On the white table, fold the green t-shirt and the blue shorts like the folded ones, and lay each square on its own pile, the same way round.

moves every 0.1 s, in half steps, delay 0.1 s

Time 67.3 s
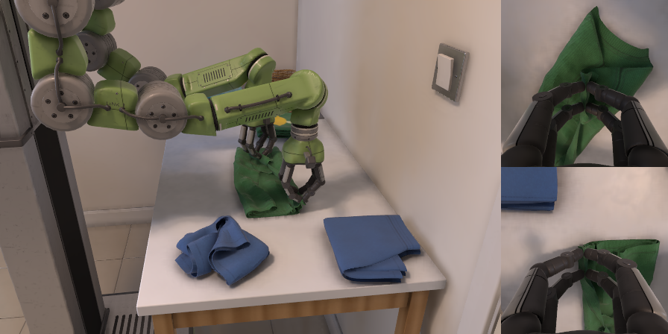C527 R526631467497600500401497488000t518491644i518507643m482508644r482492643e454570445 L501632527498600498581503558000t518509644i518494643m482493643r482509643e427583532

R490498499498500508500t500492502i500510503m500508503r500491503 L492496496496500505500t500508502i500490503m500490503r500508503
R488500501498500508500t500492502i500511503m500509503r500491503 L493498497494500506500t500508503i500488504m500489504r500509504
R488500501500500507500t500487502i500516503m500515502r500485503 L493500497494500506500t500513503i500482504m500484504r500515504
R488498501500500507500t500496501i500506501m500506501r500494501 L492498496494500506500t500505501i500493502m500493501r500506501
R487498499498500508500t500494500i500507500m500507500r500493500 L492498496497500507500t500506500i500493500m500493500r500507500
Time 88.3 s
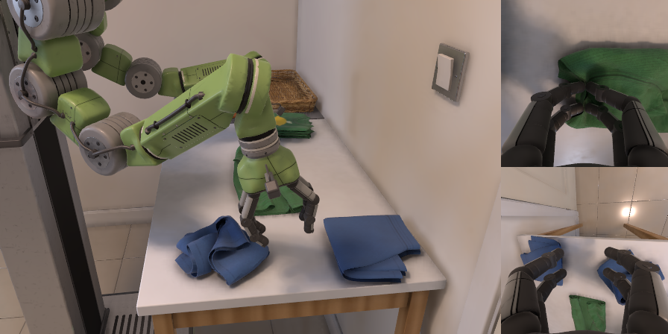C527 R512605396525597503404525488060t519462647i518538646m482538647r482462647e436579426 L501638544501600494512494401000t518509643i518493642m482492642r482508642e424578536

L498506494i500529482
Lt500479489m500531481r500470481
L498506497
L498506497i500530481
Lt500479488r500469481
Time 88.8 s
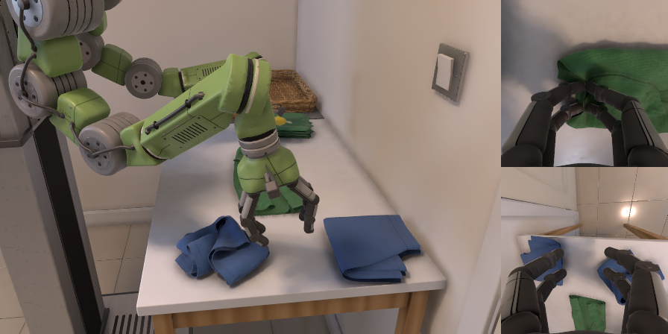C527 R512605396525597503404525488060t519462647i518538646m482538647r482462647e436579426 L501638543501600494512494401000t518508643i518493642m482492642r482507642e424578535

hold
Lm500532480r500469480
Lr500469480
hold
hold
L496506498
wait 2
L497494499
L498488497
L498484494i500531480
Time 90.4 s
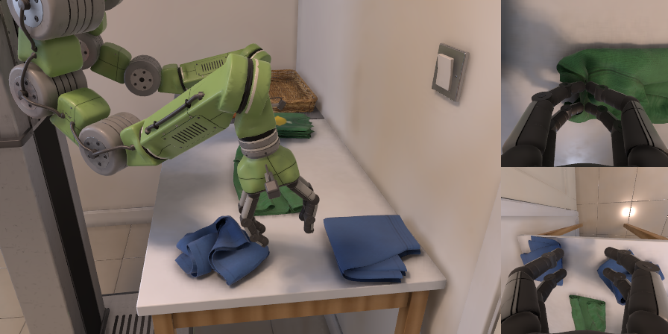C527 R512605396525597503404525488060t519462647i518538646m482538647r482462647e436579426 L501631540501600495512494401000t518508643i518493643m482492643r482508643e424576535

L501472487
L500474486503500501500
L501474483
L499474481
L501472480503500501500
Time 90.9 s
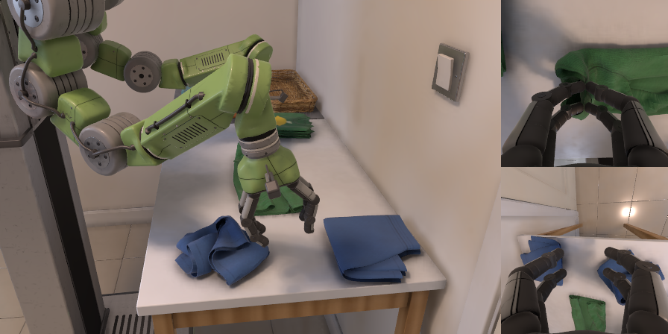C527 R512605396524597503404525488060t519462647i518538646m482538647r482462647e436579426 L502625537501600496513496401000t519508643i518493643m482492643r482508643e425573534

L502472477
L502472474503500501500
L502474474
L503474472503500501500e512496492
L503476469e513498491
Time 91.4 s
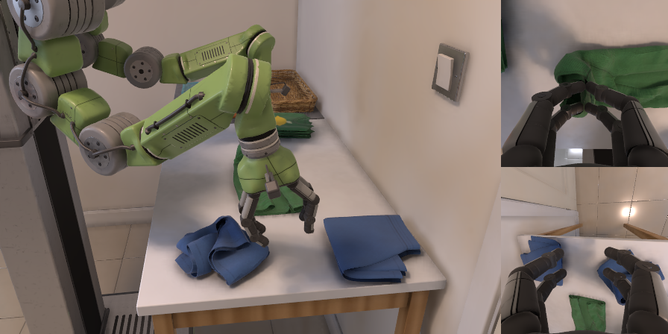C527 R512605396525597503404525488060t519462647i518538646m482538647r482462647e436579426 L503617529500600499513499401000t519508643i518493643m482492643r482507643e427570532

L504476466503500501500e512492489
L503478464503500501500e512490489
L503480464504500499500
L502482463504500499500
L503484462503500501500
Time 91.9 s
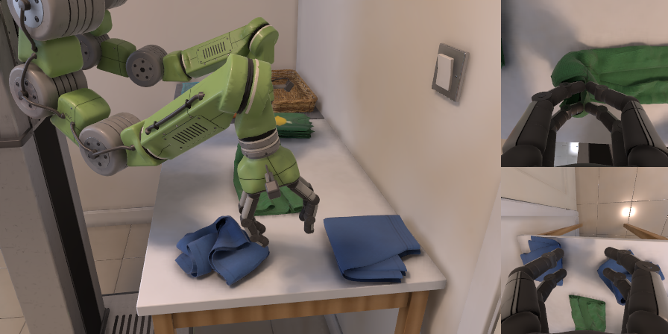C527 R512605396524597503404525488060t519462647i518538646m482538647r482462647e436579426 L504611520500600503513503401000t519508643i518493643m482492643r482507643e430568529

L505486461504500502500
L504488459504500502500
L504490459504500499500
L504494459504500499500
L502496460504500499500
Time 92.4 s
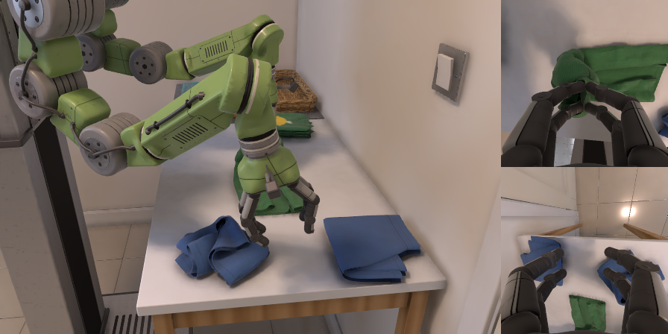C527 R512605396524597503404525488060t519462647i518538646m482538647r482462647e436579426 L506609509499600507513507401000t519508643i518493643m482492643r482507643e434565525

L502498460504500499500
L505500461504500499500
L503504462503500501500
L503506462503500501500m500533479
L503508464506500501500
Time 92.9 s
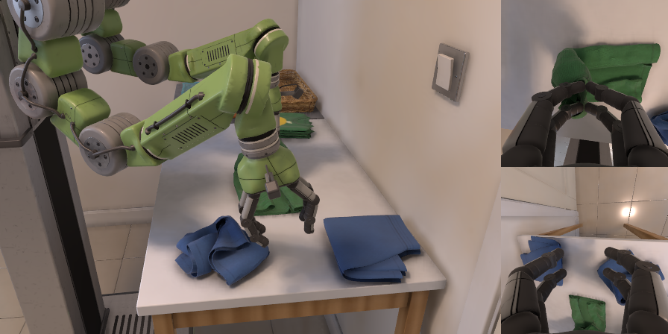C527 R512605396524597503404525488060t519462647i518538646m482538647r482462647e436579426 L507609497498599512513512402000t519508643i518493643m482492643r482507643e439564518

L503510464504500499500
L502512467504500499500
L502514470504500499500
L502516470504500499500
L501518473504500499500
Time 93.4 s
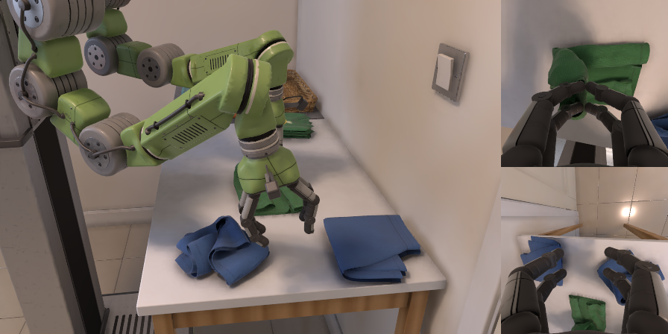C527 R512605396525597503404525488060t519462647i518538646m482538647r482462647e436579426 L508613487498598518512518402000t519508643i518493643m482492643r482508643e443565513

L501518476504500499500
L502518477504500499500
L501518480503500501500
L502520482503500501500
L501520483504500499500
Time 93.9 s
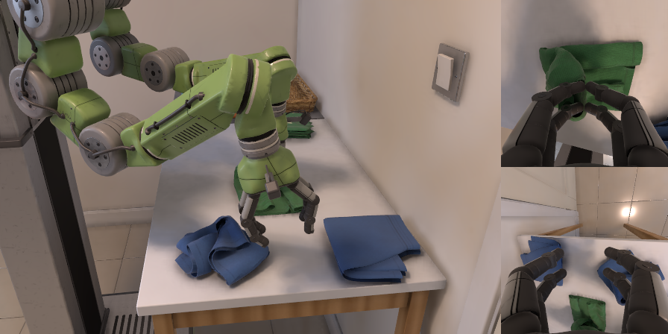C527 R512605396525597503404525488060t519462647i518538646m482538647r482462647e436579426 L509618482497598522512522403000t519508643i518493643m482492643r482508643e445566509

L499520484504500499500
L499520488504500499500
L501520490504500499500
L499520491503500501500
L499520491503500501500
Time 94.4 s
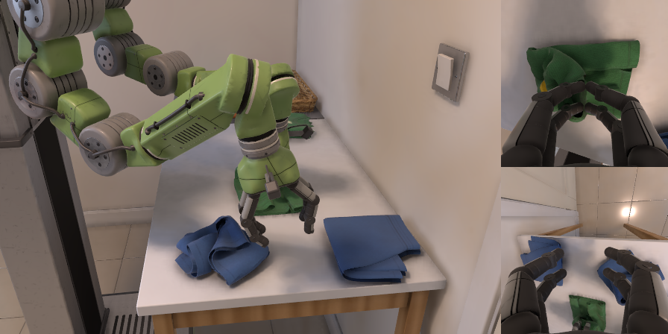C527 R512605396525597503404525488060t519462647i518538646m482538647r482462647e436579426 L510625477496596527512527404000t519508643i518494643m482492643r482507643e448567504

L498520494504500499500
L499518496504500499500
L498516497503500501500
L498516497503500501500
L499508498
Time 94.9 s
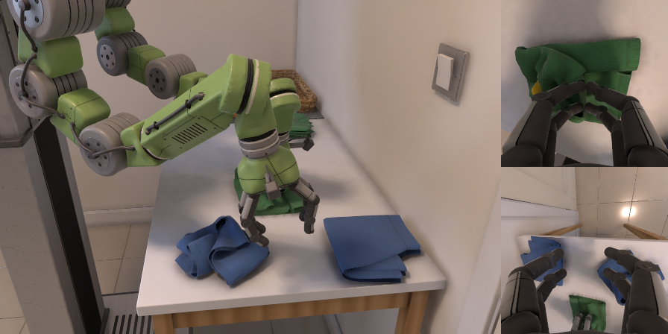C527 R512605396525597503404525488060t519462647i518538646m482538647r482462647e436579426 L510630476496595530512530405000t519508643i518494643m482492644r482507643e449568502

hold
hold
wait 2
L497500502
L498500504
hold
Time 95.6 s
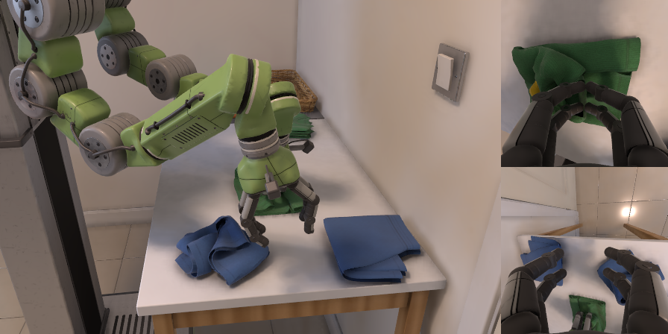C527 R512605396524597503404525488060t519462647i518538646m482538647r482462647e436579426 L510631476496595530512531406000t519508643i518494643m482492644r482507643e450569501

hold
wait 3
L499496498502500499500
L498494494503500501500
L499494491503500501500
L499494491504500499500
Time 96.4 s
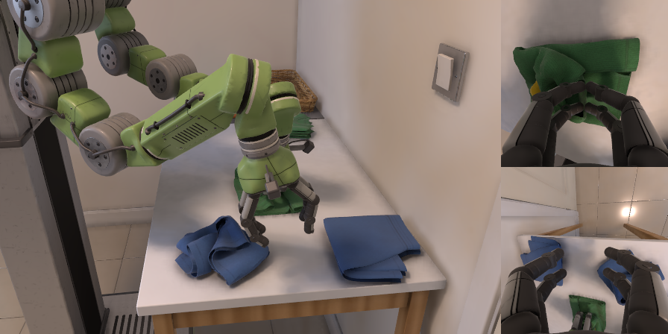C527 R512605396525597503404525488060t519462647i518538646m482538647r482462647e436579426 L510630475496595532512532406000t519508643i518494643m482492644r482507643e451567500

L499496491504500499500
L499496488504500499500
L499498488506500501500
L499496488506500501500
L499498488504500499500
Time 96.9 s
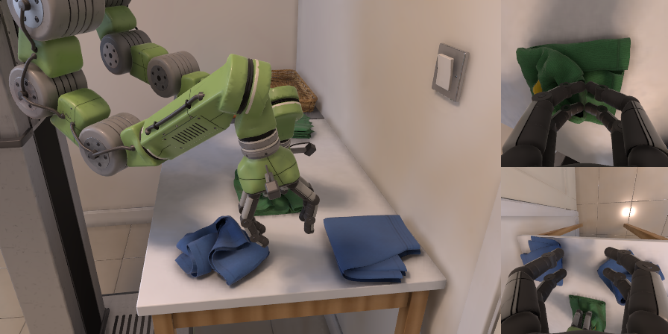C527 R512605396525597503404525488060t519462647i518538646m482538647r482462647e436579426 L511629472495593536512537408000t519508643i518494643m482492644r482507643e453565496

L499500488504500499500
L499500488504502499500
L499500488504502499500
L501502490503500501500
L502502492
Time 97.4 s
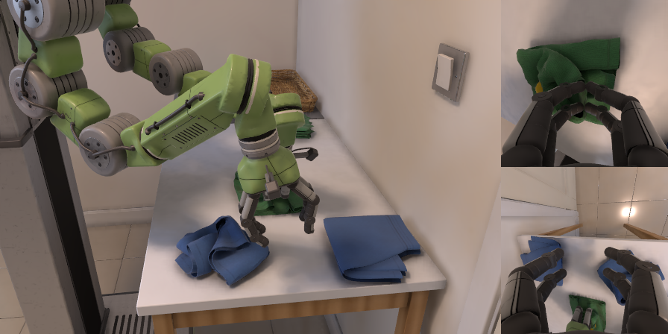C527 R512605396525597503404525488060t519462647i518538646m482538647r482462647e436579426 L511630468495591541511541409000t519509643i518494642m482492644r482507643e455562491

L500504493502500499500
L498504494503500501500
hold
hold
hold
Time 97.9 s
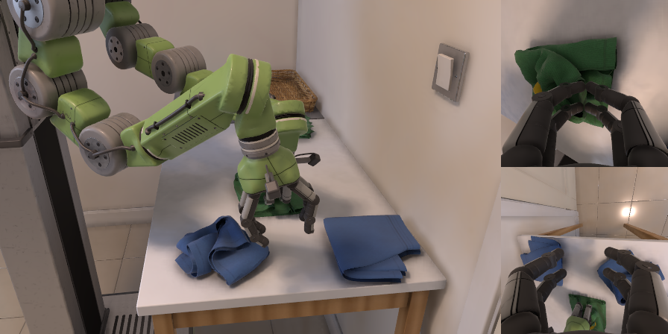C527 R512605396525597503404525488060t519462647i518538646m482538647r482462647e436579426 L512631466494590542511543410000t519509643i518494642m482492644r482507643e457561489

hold
L499498498494500499500t500478488i500530481m500532479r500469480
L499500496489500498500t500479489i500529483m500531481r500470482
L498498494483500497500t500485493i500521489m500523487r500478488
L498496494482500498500t500498499i500504499m500506498r500495499
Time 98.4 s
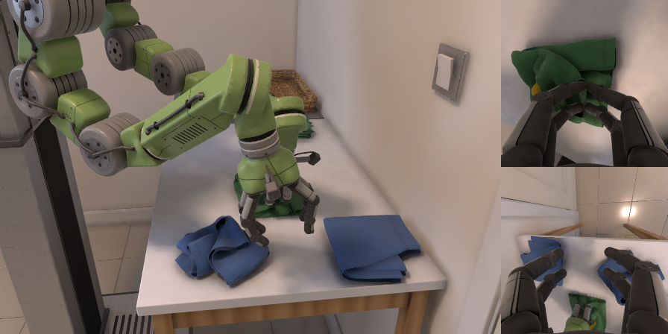C527 R512605396524597503404525488060t519462647i518538646m482538647r482462647e436579426 L512631465496593535511535407000t519509644i518494643m482492644r482507643e455564492

L499494496481500496500t500508502i500490503m500492502r500509503
L498496497479500497500t500508502i500489503m500491502r500510503
L498498497477500498500t500513502i500483503m500485502r500516503
L501496497476500497500t500504501i500493502m500494502r500507502
L501496497476500497500t500506501i500492501m500493501r500507501
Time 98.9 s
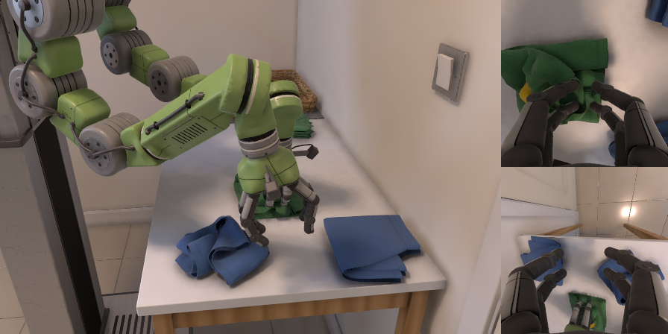C527 R512605396524597503404525488060t519462647i518538646m482538647r482462647e436579426 L512631463498598518512518402022t519520647i518481646m482481646r482519647e452569497

L498496497477500498500t500502500i500497500m500497500r500502500
L498496497479498497500t500507500i500493500m500493500r500506500
L498496497482498498500t500501500i500499500m500499500r500501500
L498496497483500497500t500506500i500494500m500494500r500506500
L499496496486500497500t500505500i500495500m500495500r500506500
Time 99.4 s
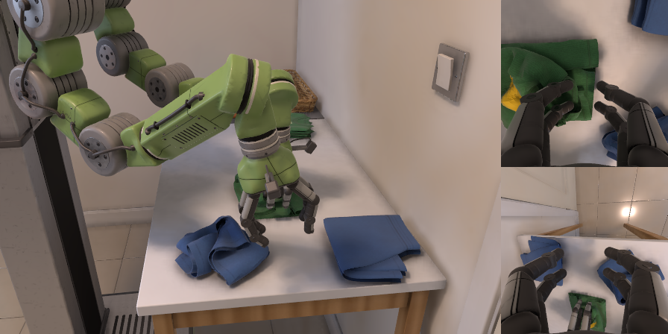C527 R512605396524597503404525488060t519462647i518538646m482538647r482462647e436579426 L512630461501600497513497401034t519525647i518475647m482475647r482525647e447575505

L501498494490500499500
L499502491493500500500
L499504488492500498500
L499502488492500498500
L500500486490500499500
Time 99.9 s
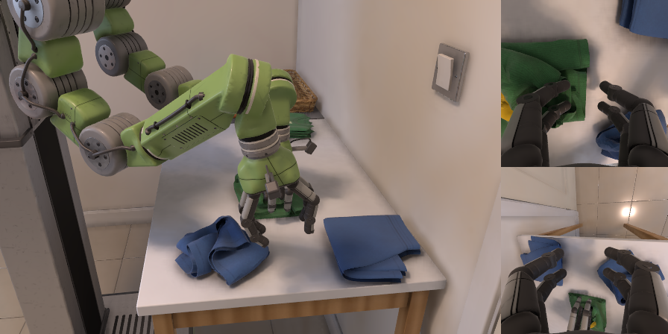C527 R512605396524597503404525488060t519462647i518538646m482538647r482462647e436579426 L513630458502599488513488402044t519530647i518470647m482470647r482530647e447577506

L501500483490500499500
L501502483492500498500
L501500480
L502498477
L500498478
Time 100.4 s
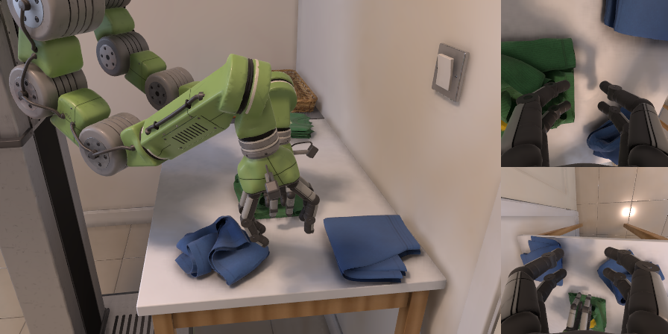C527 R512605396525597503404525488060t519462647i518538646m482538647r482462647e436579426 L514631452502599483513483402044t519530647i518470647m482470647r482530647e448577505

L499488484
L499480491
L499474496
L497472499
L498474504
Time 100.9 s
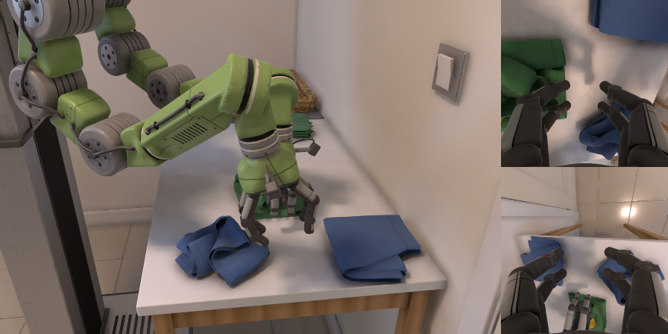C527 R512605396524597503404525488060t519462647i518538646m482538647r482462647e436579426 L514626449503598483513483402044t519530647i518470647m482470647r482530647e449575503

L497478507
L498480508
L496482512
L497482514
L497482514
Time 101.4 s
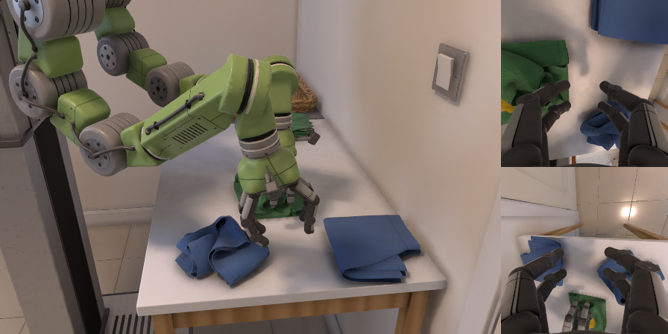C527 R512605396524597503404525488060t519462647i518538646m482538647r482462647e436579426 L514621451503598483513483402044t519530647i518470647m482470647r482530647e449574504

L496484515
L496488512
L496494508
L498496504
hold
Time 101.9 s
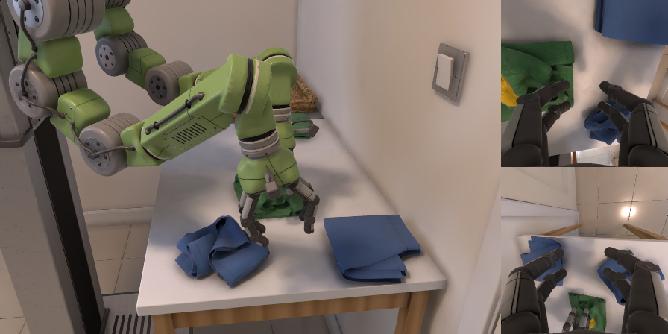C527 R512605396524597503404525488060t519462647i518538646m482538647r482462647e436579426 L513618453503598483513483402044t519530647i518470647m482470647r482530647e448573505

hold
R499498513501500502500t500503500i500498500m500498500r500502500 L497498509t500499500i500501500m500501500r500499500
R497498524502498503500t500506499i500492499m500492499r500508499 L495496518497500499500t500497500i500503500m500503500r500496500
R497498531504498502500t500502500i500498500m500498500r500502500 L494494523t500495499i500506499m500506499r500493498
R496498534505500504500t500505500i500495500m500495500r500505500 L495492525497500499500t500488497i500517496m500517496r500483495
R496498534505500504500i500495500m500495500r500505500 L494494528496500501500t500496500i500504500m500504500r500496500
